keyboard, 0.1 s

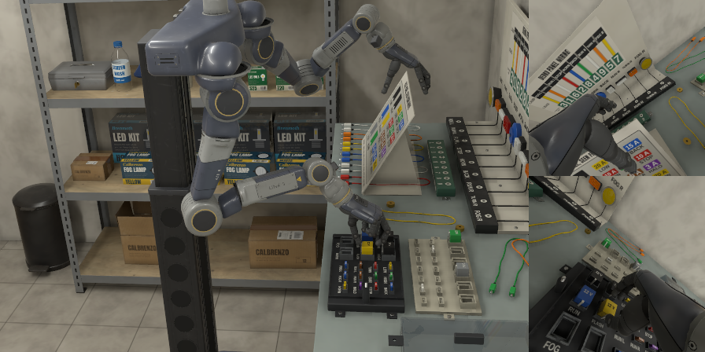R 219 969 1624, 7 100 0, 99 -7 -15, 34, tips 15 22 124, 23 71 126, 6 71 125, -10 43 56, -22 42 51. L 373 712 2029, 0 100 0, -99 0 13, 96, tips 15 12 123, 21 -106 124, 4 -106 125, -13 -107 122, -28 -104 102. Base. Camera 1035, -2 43 90, 100 5 0

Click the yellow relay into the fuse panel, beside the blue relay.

R> d16 r3 s7 z8 thumb 0 1 0 little 0 0 1
